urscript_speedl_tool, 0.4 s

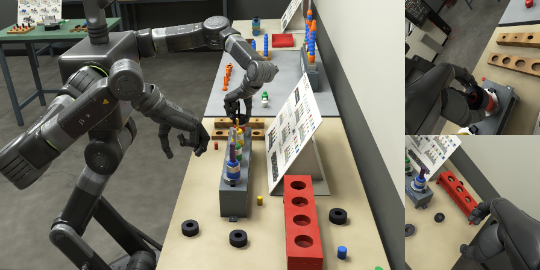R -76 491 867, 0 100 0, 98 0 21, 48, tips 15 15 124, 24 78 125, 6 79 126, -10 41 66, -21 39 60. L 89 665 1398, 0 100 0, 73 0 -68, 44, tips 16 -16 124, 24 -75 125, 7 -75 125, -10 -43 56, -22 -42 51. Base. Camera 832, -3 46 89, 100 7 0

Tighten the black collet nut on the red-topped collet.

speedl(in_tool([0.000, -0.001, 0.000, 0.00, 0.00, 0.00]), a=5) # right
rq_move(127) # right
set_thumb([0.000, 0.000, 0.000]) # right
set_index([0.000, 0.000, 0.000]) # right
set_middle([0.000, 0.000, 0.000]) # right
set_ring([0.000, 0.000, 0.000]) # right
set_little([0.000, 0.000, 0.000]) # right
speedl(in_tool([-0.001, 0.000, -0.002, 0.00, 0.00, -1.37]), a=5) # left
rq_move(122) # left
set_thumb([0.000, 0.020, 0.000]) # left
set_index([0.001, -0.012, 0.000]) # left
set_middle([0.000, -0.015, 0.000]) # left
set_ring([0.000, 0.000, 0.000]) # left
set_little([0.000, 0.000, 0.000]) # left
set_base([0.000, 0.000, 0.000])
